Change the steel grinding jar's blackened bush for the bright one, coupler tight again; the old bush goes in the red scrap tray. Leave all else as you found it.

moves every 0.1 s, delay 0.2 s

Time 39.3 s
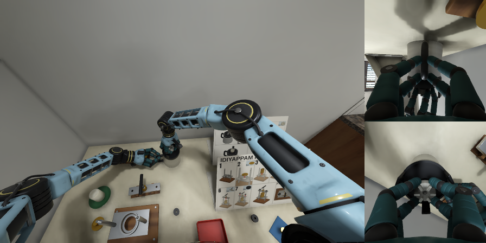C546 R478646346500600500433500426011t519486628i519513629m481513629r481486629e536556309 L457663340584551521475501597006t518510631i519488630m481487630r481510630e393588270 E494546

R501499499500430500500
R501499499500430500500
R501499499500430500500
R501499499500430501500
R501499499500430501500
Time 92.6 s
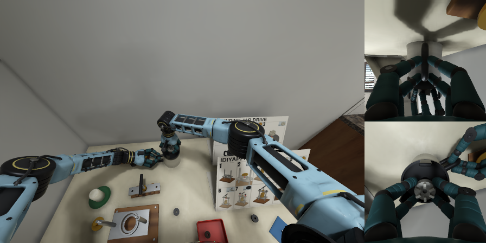C546 R478646346500600500403500525029t519477630i519522630m481522630r481477630e542571306 L457664340583550522474500597006t519510630i519488630m481488630r481511630e395577280 E494546

R501497498500493500500
R501492498500480500500
R501489499500463500500
R502488499500448500500
R502491499500438500500 Lt499474485i501541465m501542465r501458464
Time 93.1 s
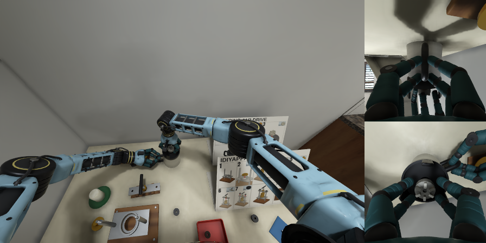C546 R478645346500600500401500513038t519473631i519527631m481527631r481473631e542571306 L457664340583550522474500597006t519510630i519488630m481488630r481511630e395577280 E494546

R502494499500433500500
R501497498500431500500
R501498498500430500500
R501499498500430500500
R501499499500430500500
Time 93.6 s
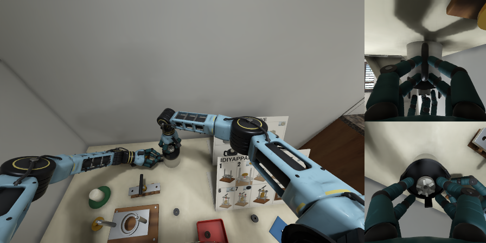C546 R478642346500600500426500432038t519473631i519527631m481527631r481473631e543569307 L457664340583550522474500597006t518510630i519488630m481488630r481511630e395577280 E494546

R501499499500430500500
R501499499500430500500
R501499498500430500500
R501499498500430500500
R501499499500430500500
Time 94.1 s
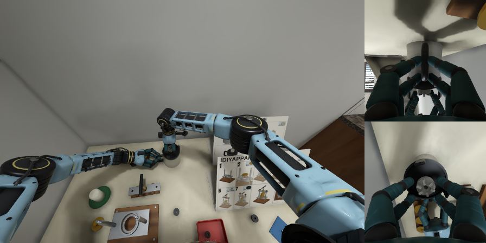C546 R478642346500600500515500401038t519473631i519527631m481527631r481473631e543567308 L457664340583550522474500597006t518510630i519488630m481488630r481511630e395577280 E494546

R501499499500430500500
R502499499500430501500
R502499499500430501500
R502499499500430501500
R501499499501429500500
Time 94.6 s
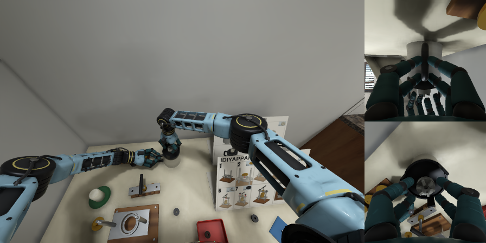C546 R478642346500600500590500457038t519473631i519527631m481527631r481473631e542567308 L457664340583550522474500597006t518510630i519488630m481488630r481511630e395577280 E494546

R501499499501429500500
R501499498500430500500
R501499498500430500500
R501500498500430500500
R501500499500430500500
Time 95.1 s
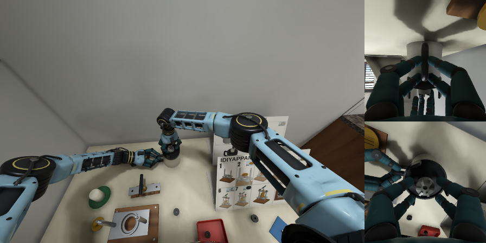C546 R478642346500600500586500552038t519473631i519527631m481527631r481473631e542566308 L457664340583550522474500597006t518510630i519488630m481488630r481511630e395577280 E494546

R502499499500430500500
R502500499500430500500
R502502499500430500500
R501505499500430500500
R501507498500430500500
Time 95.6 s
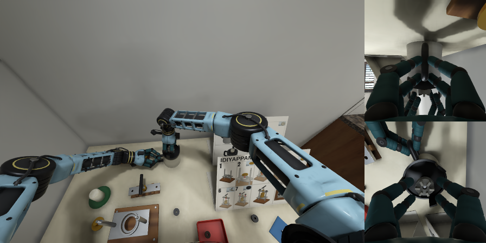C546 R479642346501600500505500600038t519473631i519527631m481527631r481473631e542565308 L457664340583550522474500597006t518510630i519488630m481488630r481511630e395577280 E494546

R501508498500437500500t500511500i500489500m500489500r500511500
R501507498500449500500
R501505499500465500500t500502500i500494499m500494499r500505499
R501503499500480500500t500512495i500479491m500479491r500520492
Rt500521489i500467481m500467481r500533482
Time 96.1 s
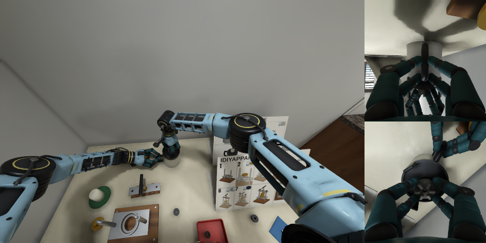C546 R478645346500600500427500569021t519482631i519519631m481519631r481481631e541566308 L457664340583550522474500597006t518510630i519488630m481488630r481511630e395577280 E494546

Rt500524489i500465479m500466480r500535480
Rt500523489i500465478m500468480r500535478
Ri500464477m500468479r500536477
R501499498500502500500i500464476r500535477
R502499498500514500500i500465477m500470480r500533478
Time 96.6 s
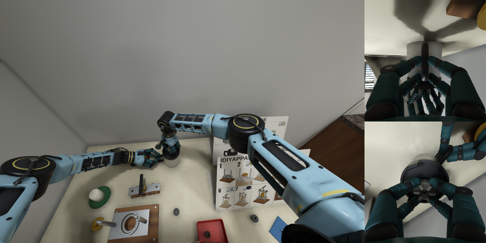C546 R478646346500600500419500559013t520486629i519514629m481511628r481487629e541566308 L457664340583550522474500597006t518510630i519488630m481488630r481511630e395577280 E494546

R501499498500528500500t498521489i500465478m500471481r500532479
R501500499500545500500
R501500499500557500500
R501500499500565500500
R501500498500569500500t498521490i500466478m501472482
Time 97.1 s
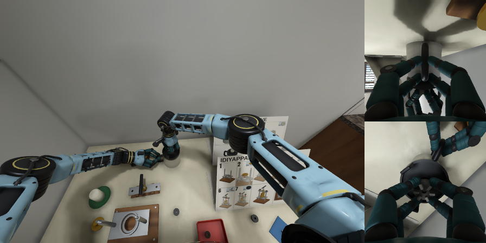C546 R478646346500600500443500582013t520486628i519514629m481510628r481487629e541567308 L457664340583550522475500597006t518511630i519489630m481488630r481511630e395577280 E494546

R501500498501570500500
R501500498501570500500i501466479r501531480
R501500499500570500500
R500500499500570500500
R500500499500570500500t498520490i501466479m501473483r501531480 Lt500474486i500541466
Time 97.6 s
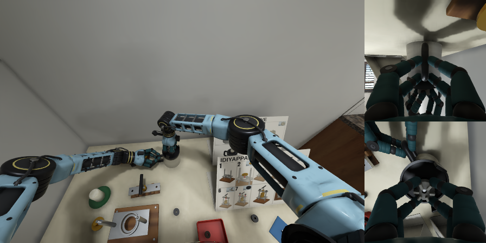C546 R479646346500600500534500594013t520486629i519514629m481510628r481487629e541567308 L457664340583550522474500597006t518510630i519488630m481488630r481511630e395577281 E494546

R500500499500570500500
R501500499500570500500
R501500499500571500500
R501500499500571500500
R501500499500571500500
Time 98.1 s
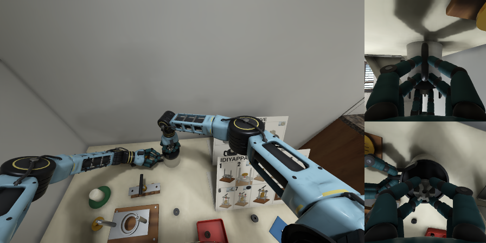C546 R479646346500600499597500525013t520486629i519514629m481510628r481487629e541568307 L457664340583550523474500597006t518510630i519488630m481488630r481511631e395577281 E494546

R501500499500570500500i501466479m501473483r501531480
R501500499500570500500i501466478m501473483r501531480
R501500500500570500500i501466478m501473483r501531480
R501500500500570500500i501466478m502473483r501531480
R502500500500570500500t497520490i502466478m502473483r502531480
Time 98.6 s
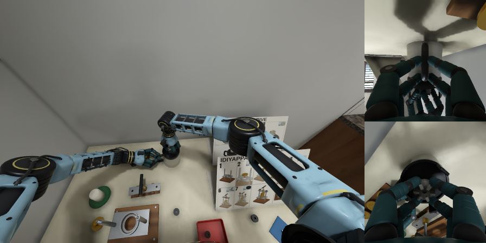C546 R478646346500600500574500433013t520486629i519514629m481510628r481487629e542569307 L457664340583550522474500597006t518510630i519488630m481488630r481511631e395577281 E494546

R502500500500570500500i502466478m502473483r502531480
R502500500500571500500i502466478m502473483r502531480
R502500499500571500500i502466478m502472483r502531480
R502500499500571500500i502466478m502472483r502531480
R503500499500570500500i502466478m502472483r502531480
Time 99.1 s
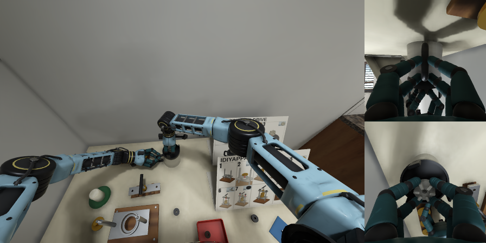C546 R478646346500600500486500401013t520485629i519514629m481511628r481487629e542570307 L457664340583550522474500597006t518510630i519488630m481488630r481511631e395577281 E494546

R503500499500570500500i502466478m502472482r502531480
R502500499500570500500i502466478m502472482r502531480
R502500499500570500500i502466478m502472482r502531480
R502500499500568500500t499516493i502473485m502478488r502524486
R502499499500558500500t499505498i501490496m501492497r501509496
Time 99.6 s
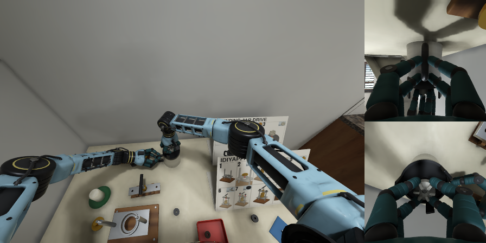C546 R478646346500600500410500457013t520485629i519514629m481511629r481488629e542571306 L458664340583550522474500597006t518511630i519489630m481488630r481511630e395577281 E494546

R502499498500544500500t500499500i500501500m500501500r500499500
R502499498500527500500t500497500i500503500m500503500r500497500
Rt500496500i500504500m500504500r500496500
Rt499490501i500509501m500512501r500489501
R501499499500502500500t499488502i500511501m500515502r500486502
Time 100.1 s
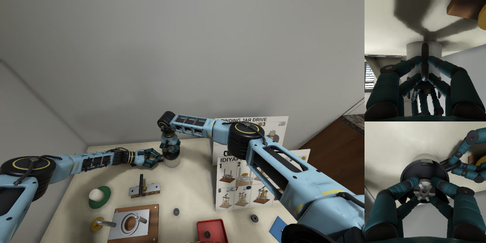C546 R478646346500600500402500522019t520483629i519518630m481514629r481485629e542573306 L457664340583550522474500597006t518511631i519489630m481488630r481511630e395577280 E494546

Rt499491502i500508501m500511501
Rt499498501i500503501m500505501r500495501
hold
R501497499500492500500m500504501
R501493499500480500500t500501500
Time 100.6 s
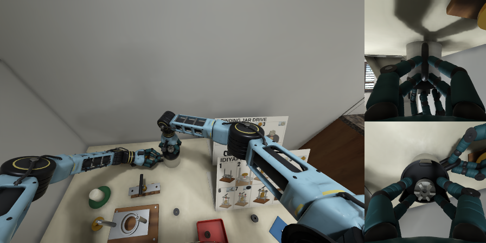C546 R478646346500600500403500525040t519472631i519527631m481525630r481473631e542573306 L457664340583550522474500597006t518511631i519489630m481488630r481511631e395577281 E494546

R501490499500463500500m500504501
R501489499500448500500
R502491498500438500500m500501500r500501500
R502494498500433500500m500499500
R502497498500431500500
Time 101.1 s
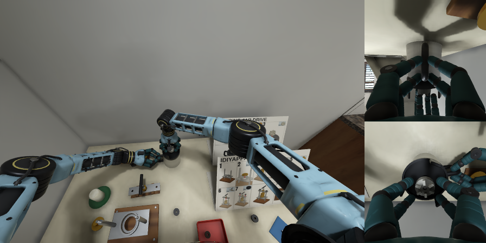C546 R478644346500600500401500483038t519473631i519527631m481529632r481472631e542571307 L457664340583550522474500597006t518511631i519489630m481488630r481511630e395577280 E494546

R501498498500430500500
R501499498500430500500
R501499499500430500500
R501499499500430500500
R501499498500430500500
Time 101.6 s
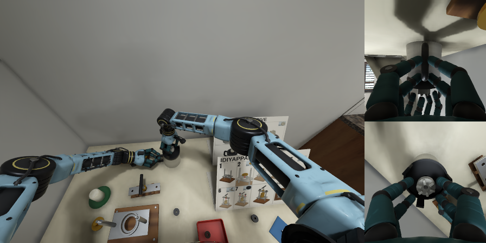C546 R479643346500600500458500409038t519473631i519527631m481528631r481473631e543569307 L457664340583550522474500597006t518511631i519489630m481488630r481511630e395577280 E494546

R501499498500430500500
R501499499500430500500
R501499499500430500500
R501499499500430501500
R502499498500430501500
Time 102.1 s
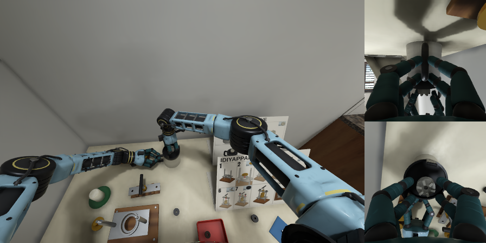C546 R478643345500600500552500414038t519473631i519527631m481528631r481473631e543568308 L457664340583550522474500597006t518511631i519489630m481488630r481511630e395577280 E494546

R502499498500430500500
R502499498500430500500
R501499499500430500500
R501499499500430501500
R501499499500430501500
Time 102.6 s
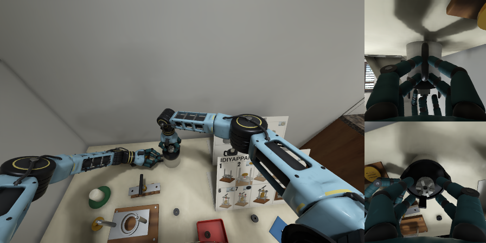C546 R478643345500600500600500495038t519473631i519527631m481528631r481473631e542567308 L457664340583550522474500597006t518511631i519489630m481488630r481511630e395577280 E494546

R502499499500430501500
R502499499501430500500
R502499498501430500500
R501499498500430500500
R501501498500430500500
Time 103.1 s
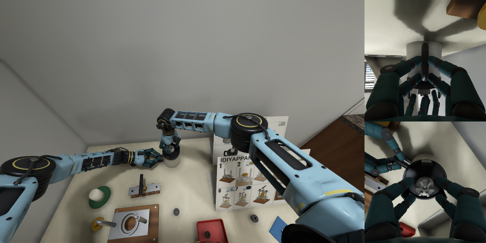C546 R479643345500600500560500580038t519473631i519527631m481528631r481473631e542566308 L457664340583550522474500597006t518511631i519489630m481488630r481511630e395577280 E494546

R501503499500430500500
R501505499500430500500
R501507498500430500500
R501508498500437500500t500512500i500489500m500488500r500511500
R501507498500449500500t500508498i500487497m500487497r500512497
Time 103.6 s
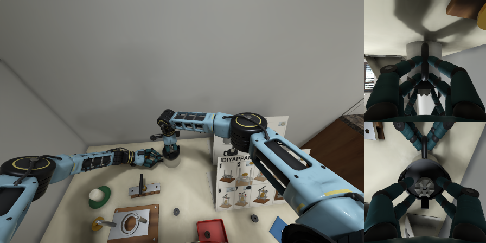C546 R479644345500600500467500594038t519473631i519527631m481528631r481473631e542566308 L457664340583550522474500597006t518511631i519489630m481488630r481511630e395577280 E494546

R501505499500465500500t500503500i500496500m500495500r500504500
Rt500504500i500496500m500496500r500504500
Rt500512497i500483494m500483494r500517494
R502500498500497500500t500523490i500467482m500468482r500532483
Rt500524487i500463477m500464477r500536477
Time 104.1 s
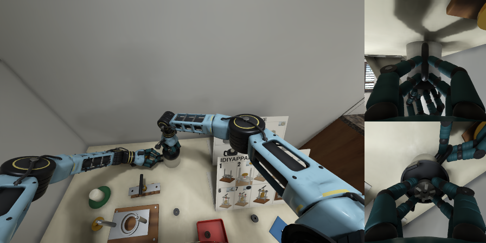C546 R478646345500600500421500561020t519482631i519518631m481518631r481482631e541567308 L457664340583550522474500597006t518511631i519489630m481488630r481511630e395577280 E494546

Rt499520490i500468481m500470482r500531482
R501498499500503500500t499520490i500468481m500470482r500532482
R501499499500514500500t499519491m500471483r500531482
R501499499500528500500i500469482m500472483r500530483
R501500499500545500500t498518492i500470483m500473485r500529484
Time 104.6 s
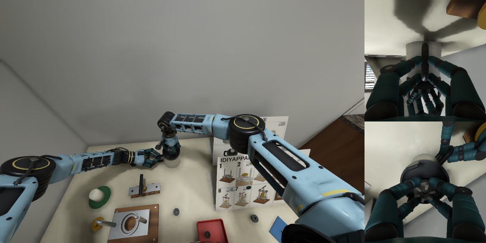C546 R479647345500600500421500561012t520486629i519514630m481512629r481486629e541567308 L457664340583550522475500597006t518511631i519489629m481488630r481511630e395577280 E494546

R501500499500557500500i500471484m500474486r500528485
R501500499500565500500t498517492m500475486
R501500499501568500500t498516493i500472485m500475487r500527486
R501500499501570500500i500473486m500476487r500526486
R501500499501570500500
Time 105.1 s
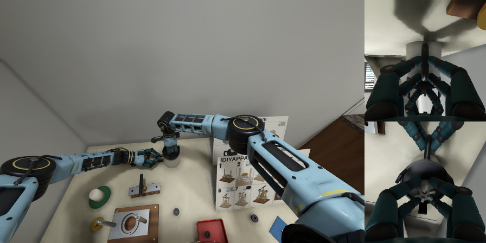C546 R479647345501600500477501597012t520486629i519514630m481512629r481486629e541567308 L457664340583550522475500597006t518511631i519489629m481488630r481511631e395577281 E494546

R501500499500570501500t499515494i501474487m501477488r501525487
R501500498500570501500
R501500498500570500500i501475487
R501500498500570500500i501475487m501478489r501524488
R501500499500570500500
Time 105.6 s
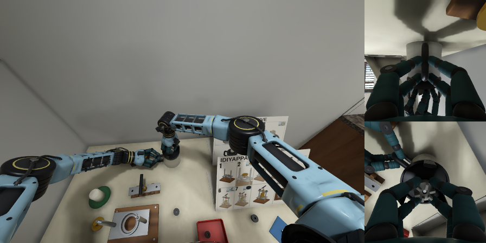C546 R479647345500600500568500574012t520486629i519514630m481512629r481486629e541568307 L457664340583550522474500597006t518511631i519489630m481488630r481511630e395577281 E494546

R501500499500570500500t498513495i501476488m501479490r501523489
R501500499500570500500i501476488m501479489r501523489
R501500499500570500500i501477489m501479490r501522490
R501500499500570500500i501477489m501480490r501522490
R501500499500571500500
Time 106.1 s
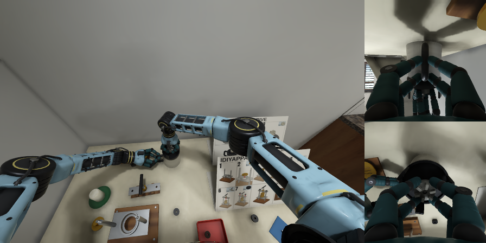C546 R479647345500600499599500485013t519486630i519514630m481513630r481486630e542569307 L457664340583550522474500597006t518511631i519489630m481488630r481511631e395577281 E494546

R501501499500571500500t499512495i501478490m501481491r501521490
R501501499500570500500i501478490m501481491r501520490
R502501499500570499500i501479490m501482492r501520491
R502500499500570499500i501479490m501482492r501520491
R502500500500570500500i501479490m501482492r501520491
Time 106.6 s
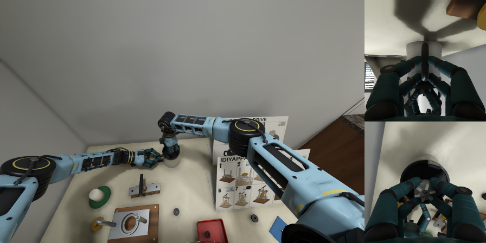C546 R478647345499600500543500410013t520486630i519515630m481513630r481486630e542570307 L457664340583550522474500597006t518511631i519489630m481488630r481511631e395577281 E494546

R502501500500570500500t498511496i501479490m501482492r501519491
R502501499500570500500i501479490m501482492r501519491
R502501499500570500500i501479491m501482492r501519492
R502501499500570500500i501480491m501482492r501519492
R502501499500570500500i501480491m501483492r501519492
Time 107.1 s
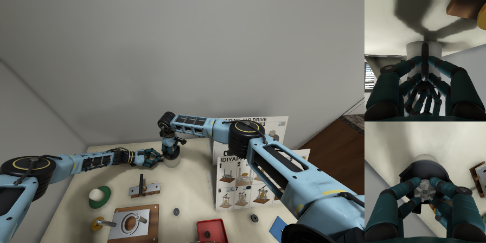C546 R478647345500600500449500414013t519486630i519515630m481513630r481486630e542571307 L457664340583550522474500597006t518511631i519489630m481488630r481511630e395577281 E494546

R502500499500571500500t499511496i501480491m501483493r501518492
R502500499500569500500t499508497i501485494m501487495r501514494
R502500499500558500500t500503499i500495498m500496498r500505498
R502499499500544500500t500499500i500501500m500501500r500499500
R502499498500527500500t500497500i500503500m500503500r500497500
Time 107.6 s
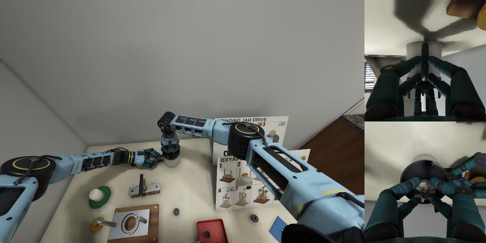C546 R478647345500600500400500493014t519485630i519515630m481513630r481485630e542573306 L457664340583550522474500597006t518511631i519489630m481488630r481511630e395577281 E494546

Rt499495500i500504500m500504500r500495500
Rt499489500i500510500m500512500r500489500
Rt499488501i500510501m500513501r500487501
Rt499492501i500507501m500508501
Rt500498500i500503500r500497500
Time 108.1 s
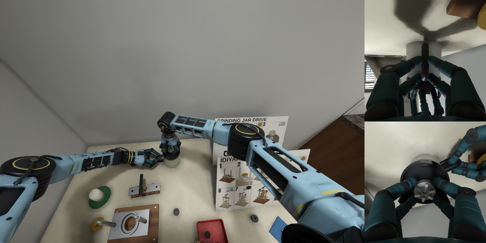C546 R478647345500600500403500524030t519476630i519523631m481522630r481478630e542574306 L457664340583550522475500597006t518511631i519489629m481488630r481511630e395577280 E494546

R501497500500492500500m500504501r500497501
R501493500500479500500t500502500
R501490499500463500500m500504500
R502489498500448500500m500504500r500499500
R502491498500437500500m500501500r500501500
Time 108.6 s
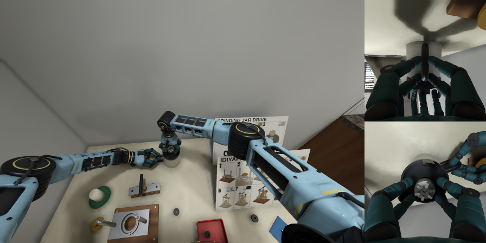C546 R478645345500600500401500512039t519473631i519527631m481527631r481472631e542573306 L457664340583550522474500597006t518511631i519489629m481488630r481511630e395577281 E494546

R502494499500431500500m500499500
R501497499500429500500
R501499499500429500500
R501499499500429500500m500499500
R501499498500429500500
